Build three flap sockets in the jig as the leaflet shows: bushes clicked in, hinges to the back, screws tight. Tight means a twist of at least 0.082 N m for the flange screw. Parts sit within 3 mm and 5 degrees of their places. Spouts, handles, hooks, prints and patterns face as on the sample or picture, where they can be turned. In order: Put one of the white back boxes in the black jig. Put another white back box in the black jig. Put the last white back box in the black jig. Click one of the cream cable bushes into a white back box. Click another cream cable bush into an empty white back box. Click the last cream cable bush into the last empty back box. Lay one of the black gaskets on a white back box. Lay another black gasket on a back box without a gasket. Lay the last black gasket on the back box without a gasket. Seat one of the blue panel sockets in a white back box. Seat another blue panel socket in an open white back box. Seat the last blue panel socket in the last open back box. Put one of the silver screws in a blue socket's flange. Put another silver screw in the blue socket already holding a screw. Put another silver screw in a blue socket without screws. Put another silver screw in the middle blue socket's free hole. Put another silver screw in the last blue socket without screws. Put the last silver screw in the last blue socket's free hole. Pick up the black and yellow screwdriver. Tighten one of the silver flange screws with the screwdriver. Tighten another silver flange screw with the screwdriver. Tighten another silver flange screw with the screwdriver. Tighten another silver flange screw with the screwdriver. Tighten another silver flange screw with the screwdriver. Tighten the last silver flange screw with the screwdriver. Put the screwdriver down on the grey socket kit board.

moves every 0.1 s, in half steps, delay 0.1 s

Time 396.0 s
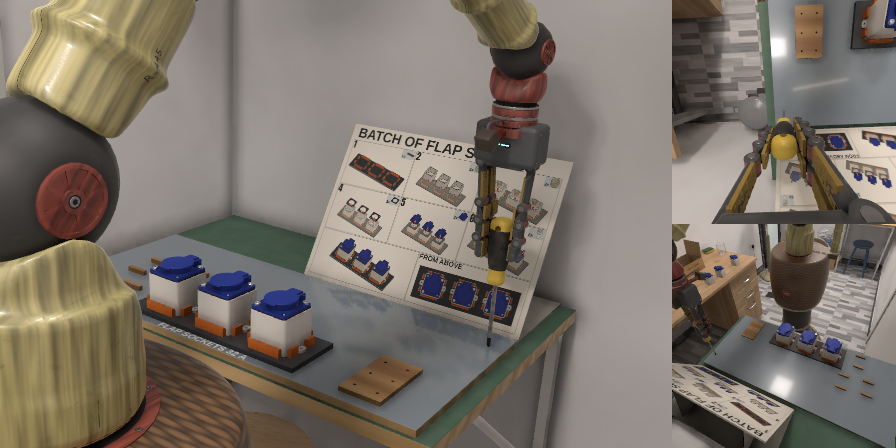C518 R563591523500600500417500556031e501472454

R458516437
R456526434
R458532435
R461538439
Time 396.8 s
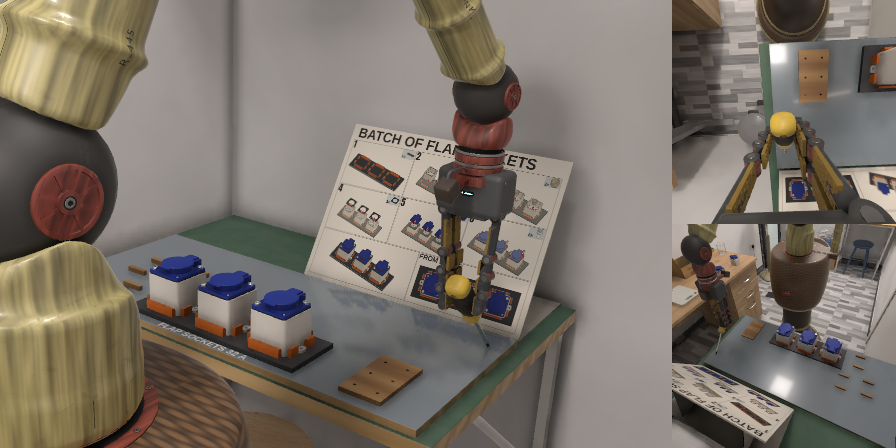C518 R548604500500600500417500556031e495464444

R473560461
R477562468
R482564473
R488556482
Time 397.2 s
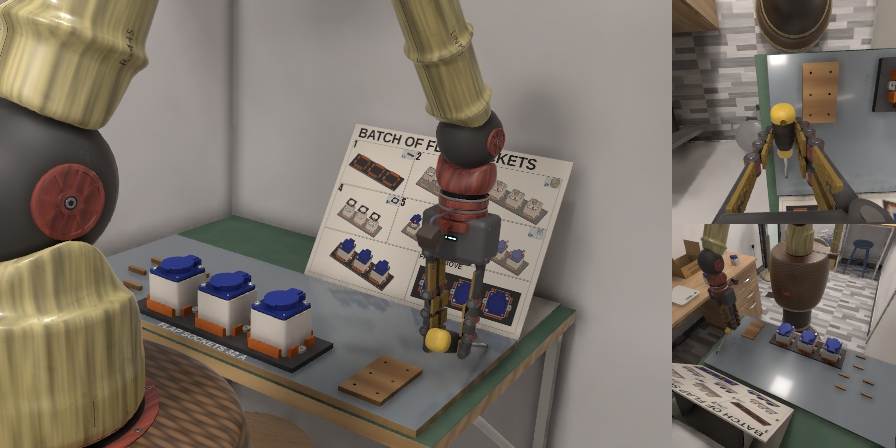C518 R543617494500600500417500556031e496467444

R493544487
R496530493
R497520495
R497510496
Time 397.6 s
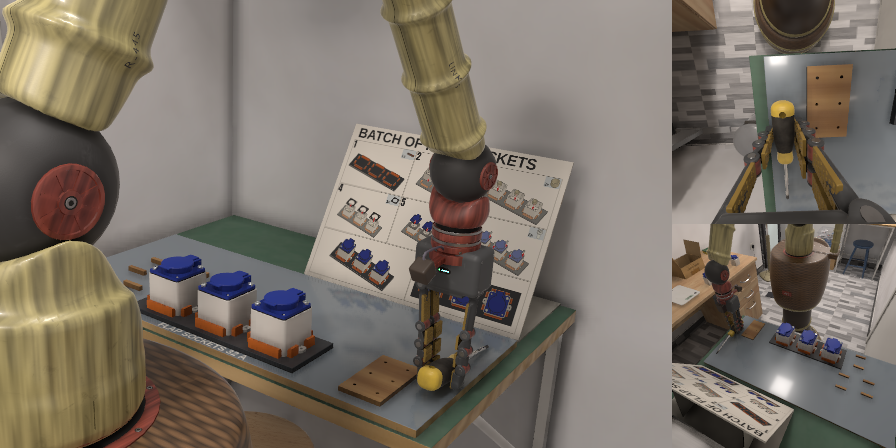C518 R542626491500600500417500556031e499472447

hold
hold
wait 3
R498496500
hold
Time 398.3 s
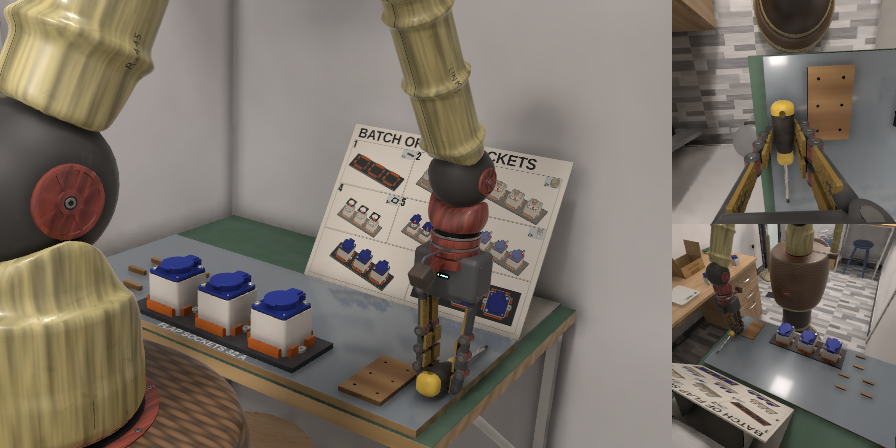C518 R542627491500600500417500556030e499473447

R498496500
hold
hold
hold
R500496498500500500510
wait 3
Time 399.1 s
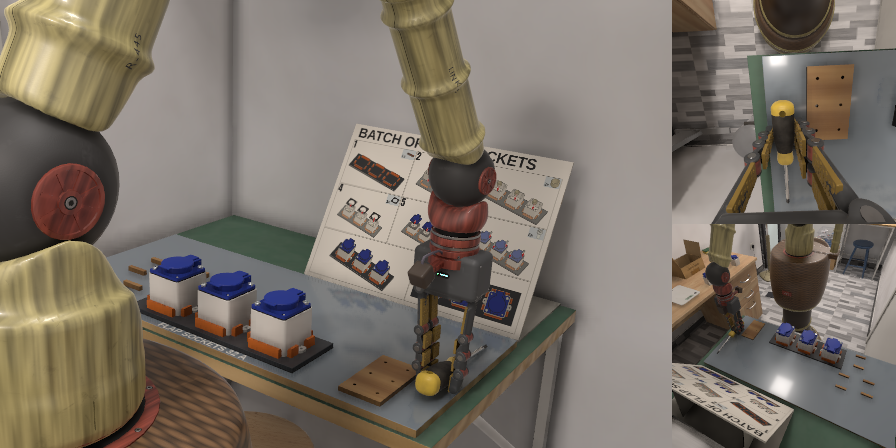C518 R542627492500600500417500556030e499473447

hold
hold
hold
hold
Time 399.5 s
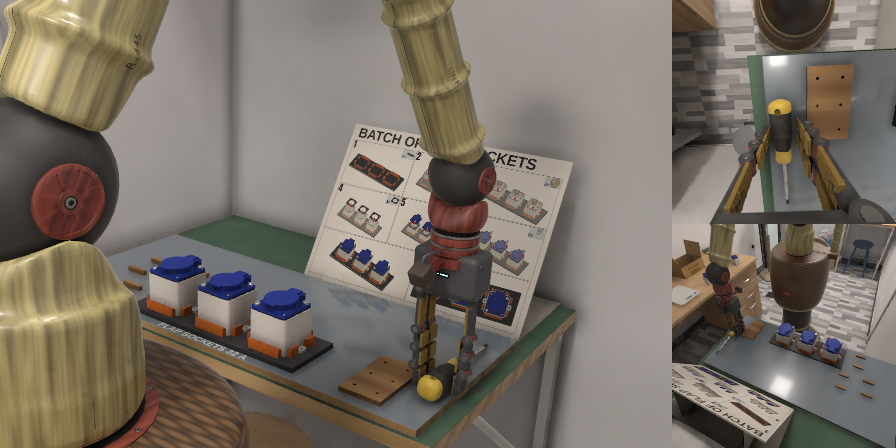C518 R542627492500600500417500556041e499473447

R500488498
R500470498
R496444499
R489424496
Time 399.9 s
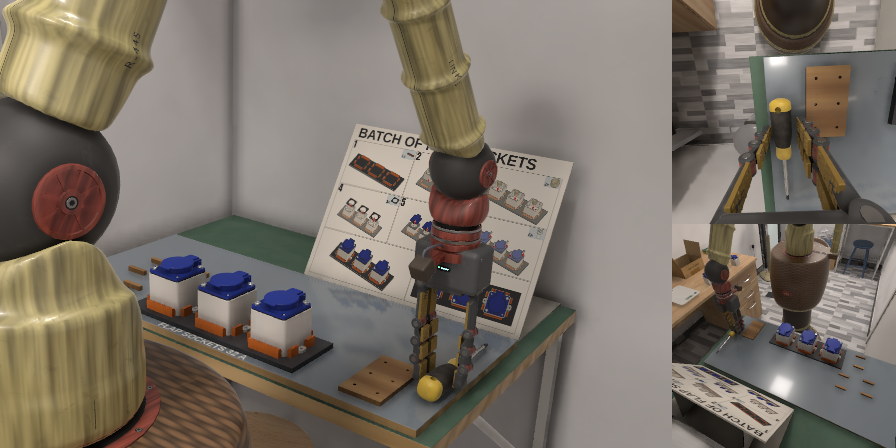C518 R542624492500600500417500556041e499472447

R478414494
R463416491
R449424490500500500529
R438432488
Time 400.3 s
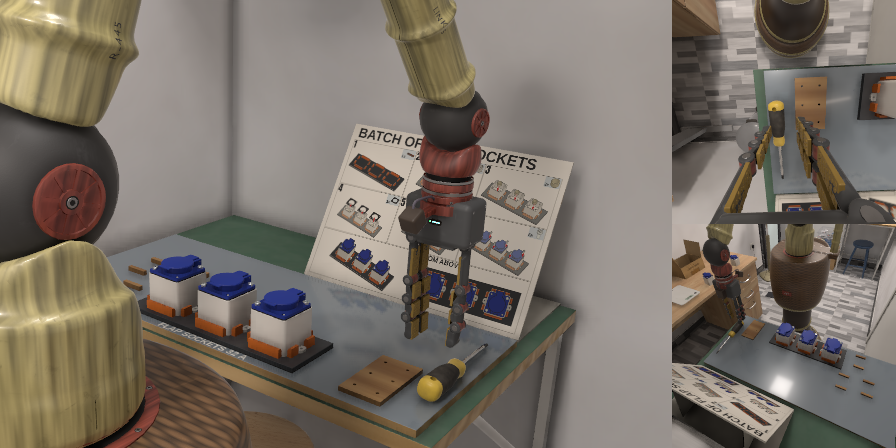C518 R536608491500600500417500556041e491461440

R445444489
R459460490
R478478492
hold
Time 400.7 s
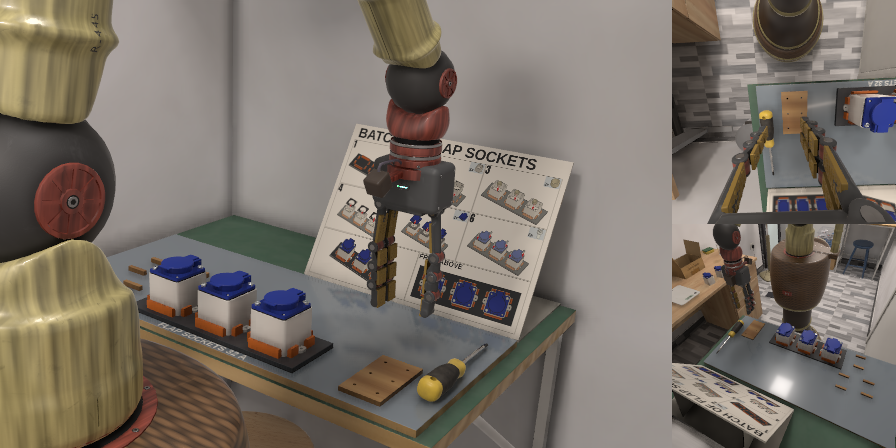C518 R526598489501600500417501556057e481452434

R500496498
hold
hold
hold
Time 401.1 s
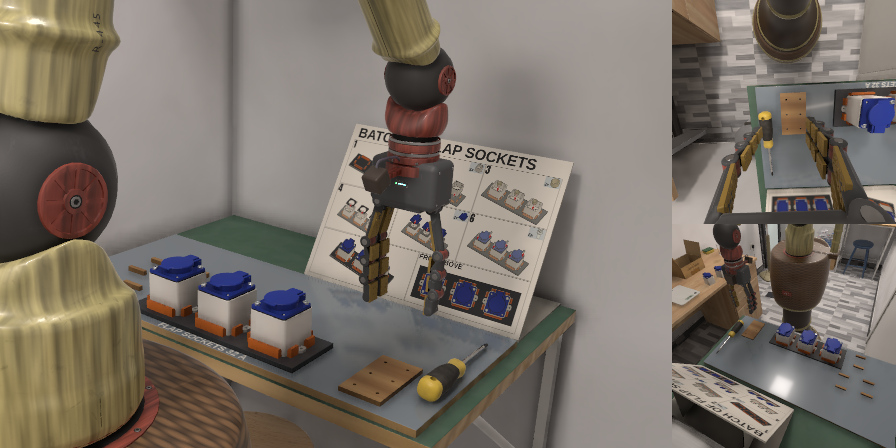C518 R526597489500600500417500556069e480452434

hold
hold
hold
hold
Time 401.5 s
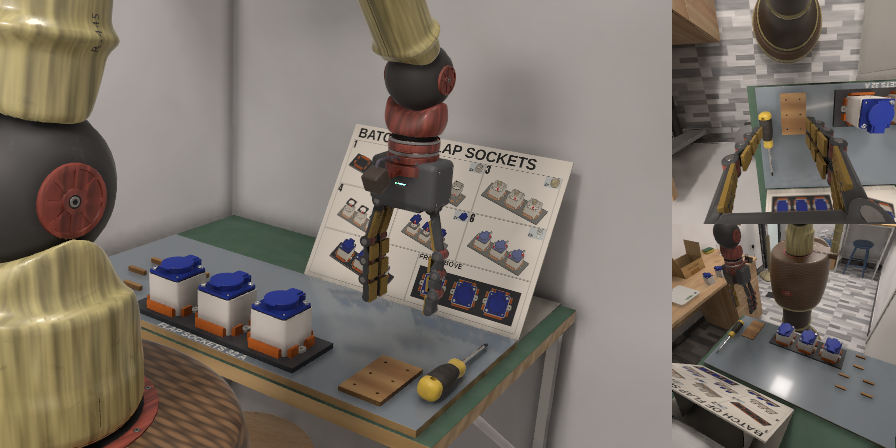C518 R526597489500600500417500556069e480451434

hold
hold
hold
hold
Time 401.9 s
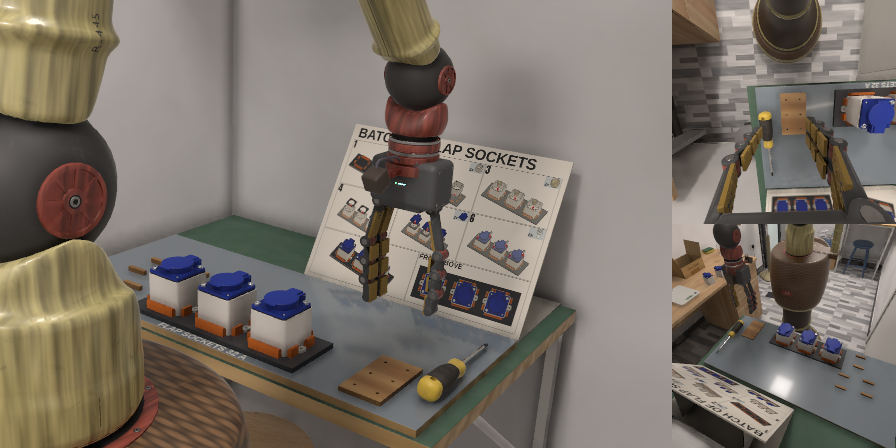C518 R526597489500600500417500556070e480451434

done
